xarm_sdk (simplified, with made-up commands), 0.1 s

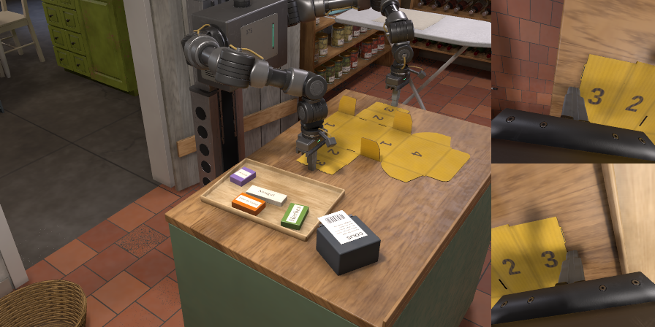R 552 -259 12, 0 5 -100, -1 -100 -5, 0. L 554 315 13, 1 -5 -100, 0 -100 5, 0. Base. Camera 1315 -1428 920, -56 63 -54, 76 65 -4
right.set_servo_cartesian([552.0, -258.7, 12.5, -177.2, 0.2, -0.4])
right.set_gripper_position(0)
left.set_servo_cartesian([553.8, 315.0, 12.5, 177.1, -0.4, 0.1])
left.set_gripper_position(0)
base.move(0.0, 0.0, 0.0)

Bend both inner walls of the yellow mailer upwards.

right.set_servo_cartesian([551.9, -255.0, 16.3, -176.9, 0.2, -0.3])
left.set_servo_cartesian([554.1, 312.4, 17.3, 176.9, -0.3, 0.1])
base.move(0.1, 0.0, 0.0)
